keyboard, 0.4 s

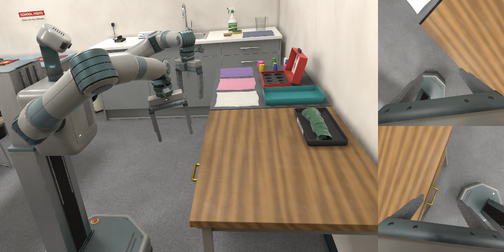R -101 532 1085, 12 99 -2, -99 12 -11, 111. L -36 495 1438, 0 100 0, 73 0 -68, 117. Base. Camera 1497, -4 42 91, 100 9 0

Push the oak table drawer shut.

R> a14 r24 s21 q4 l1 z17 L> a1 f1 s1 z11
